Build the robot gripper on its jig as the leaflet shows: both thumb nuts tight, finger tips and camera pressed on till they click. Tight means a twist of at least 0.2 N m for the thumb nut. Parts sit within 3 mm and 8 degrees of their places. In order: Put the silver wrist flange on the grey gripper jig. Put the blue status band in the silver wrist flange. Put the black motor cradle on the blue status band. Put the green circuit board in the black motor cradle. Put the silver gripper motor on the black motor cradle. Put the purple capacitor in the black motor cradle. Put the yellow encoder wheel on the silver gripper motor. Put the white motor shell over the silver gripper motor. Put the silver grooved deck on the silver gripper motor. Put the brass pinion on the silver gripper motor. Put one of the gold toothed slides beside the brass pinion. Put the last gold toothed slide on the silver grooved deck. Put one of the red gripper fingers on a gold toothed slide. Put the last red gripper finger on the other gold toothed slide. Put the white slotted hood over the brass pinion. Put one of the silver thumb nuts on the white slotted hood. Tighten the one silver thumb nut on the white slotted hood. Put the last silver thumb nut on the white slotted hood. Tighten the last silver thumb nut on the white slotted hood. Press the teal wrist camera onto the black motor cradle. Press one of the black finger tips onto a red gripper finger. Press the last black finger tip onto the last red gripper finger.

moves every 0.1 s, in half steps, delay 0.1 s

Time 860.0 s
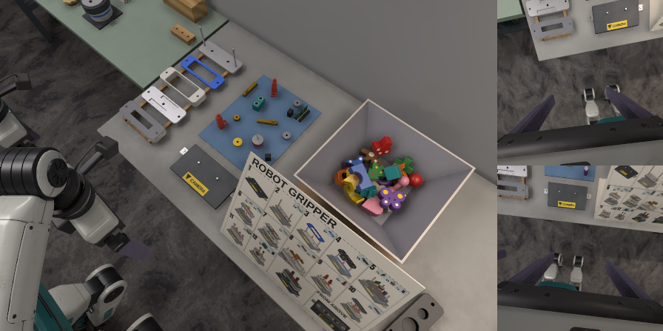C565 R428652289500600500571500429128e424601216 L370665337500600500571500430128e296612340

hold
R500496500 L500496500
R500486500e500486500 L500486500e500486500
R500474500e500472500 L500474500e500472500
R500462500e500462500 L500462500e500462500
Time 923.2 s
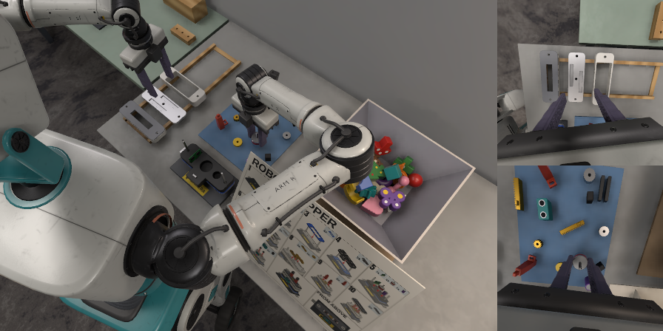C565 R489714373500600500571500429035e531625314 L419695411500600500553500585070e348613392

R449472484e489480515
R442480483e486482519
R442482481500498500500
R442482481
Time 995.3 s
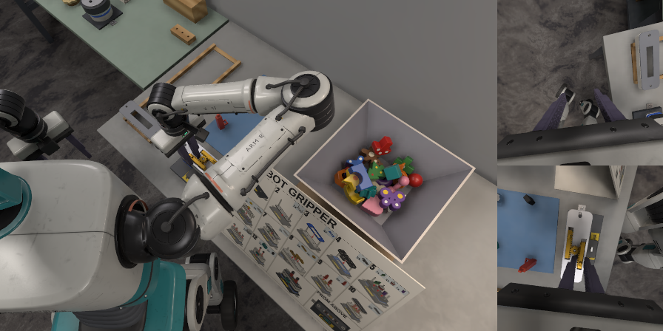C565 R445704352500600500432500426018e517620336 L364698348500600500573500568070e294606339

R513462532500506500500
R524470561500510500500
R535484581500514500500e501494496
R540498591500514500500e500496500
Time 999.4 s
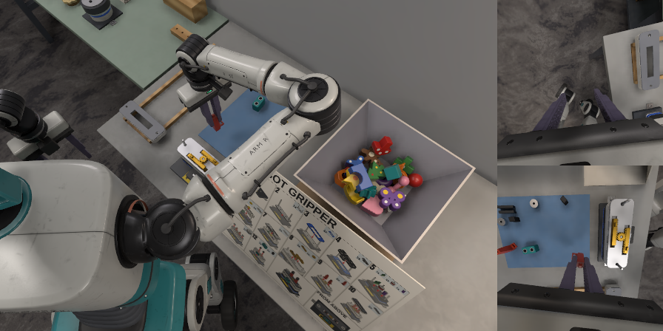C565 R460697376500600501422500438016e521617331 L364698348500600500573500568070e294606339

R497472438498490499500
R495472437497492501500
R495474439497492501500
R496474440500492500500
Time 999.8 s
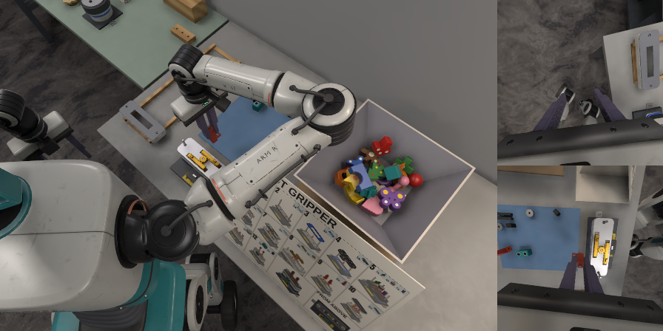C565 R459690362500600500426500433016e525616324 L364698348500600500573500568070e294606339

R496474440500492500500
R495480439498492499500e509492480
R495490444498492499500e508494482
R497508465e506500489
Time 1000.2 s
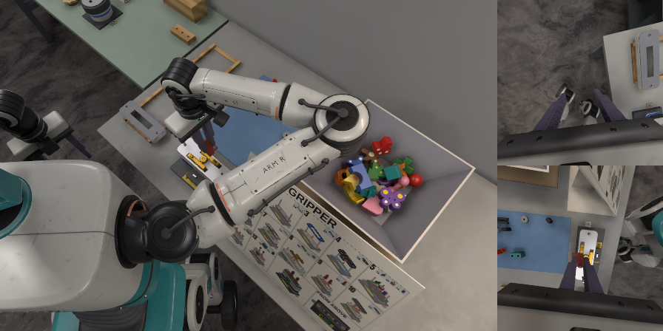C565 R459686349500600501431501428016e528615319 L364698348500600500573500568070e294607339

R500522487
R501520498
hold
R500502500
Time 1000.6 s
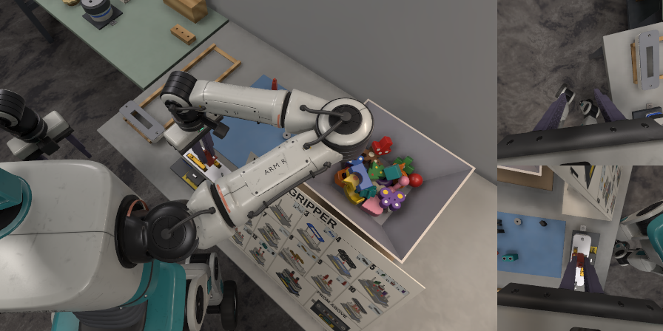C565 R459689346500600500431500427016e529616319 L364698348500600500573500568070e294606339

hold
R500502500
hold
hold
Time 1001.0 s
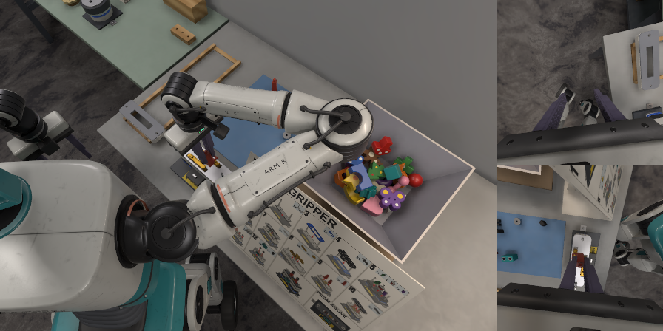C565 R459689346500600500431500427016e529616319 L364698348500600500573500568070e294606339

hold
R498508499498498499500
R497514501
R499514502
R500514500
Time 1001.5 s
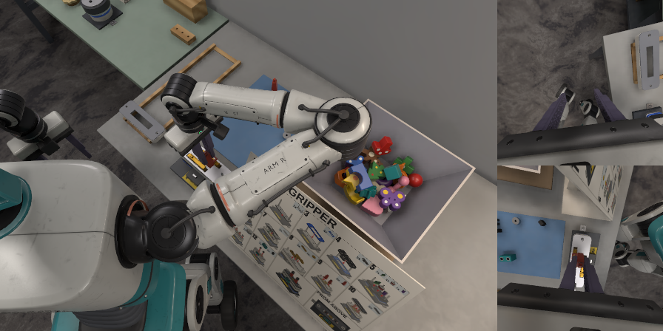C565 R458691346500600499432500427016e528617320 L364698348500600500573500568070e294606339

R500514500
R500512500
R500512500
R500510500
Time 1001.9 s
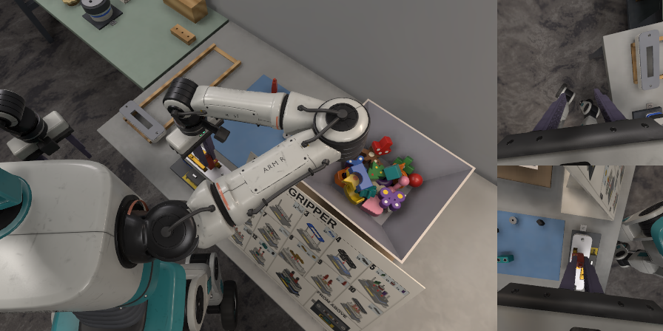C565 R458694346500600499432500427016e528618320 L364698348500600500573500568070e294606339

R500506500
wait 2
R500502500500500500513
R500500500
hold
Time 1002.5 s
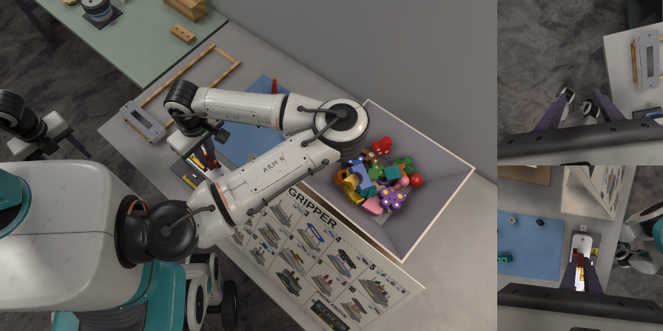C565 R458695346500600500432500427016e528618320 L364698348500600500573500568070e294606339

hold
hold
hold
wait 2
R500482500
